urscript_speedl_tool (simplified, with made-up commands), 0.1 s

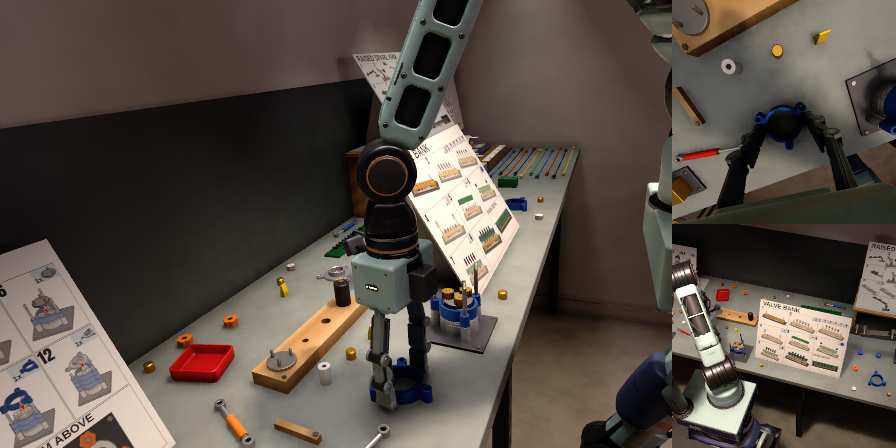R 44 386 498, 0 100 0, 64 0 77, 70. Base. Camera 411, -4 31 95, 99 12 0

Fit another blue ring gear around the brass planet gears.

speedl(in_tool([-0.007, 0.001, 0.002, 0.00, 0.00, 0.00]), a=5)
rq_move(199)
set_base([0.000, 0.000, 0.00])
